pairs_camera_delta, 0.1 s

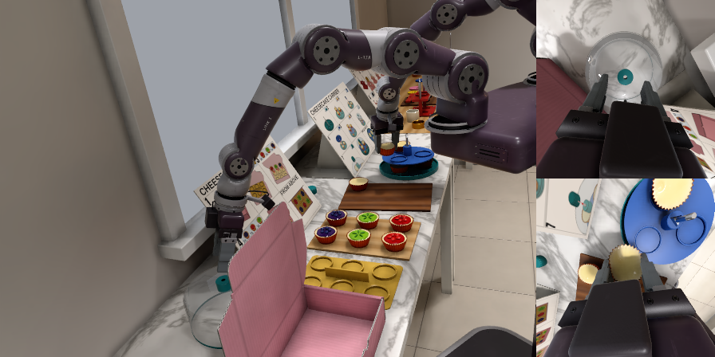R 404 -108 1502, 14 77 62, 98 -20 3, 49. L -101 174 956, -16 94 31, -24 -35 91, 60. Base. Camera 686, -17 -90 -39

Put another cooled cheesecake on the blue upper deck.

R: position x=+20 y=-9 z=+13 rotation rx=+2.0 ry=+8.4 rz=+3.3 grip=-1 | base forward=+0 left=+0 turn_left=+0.0
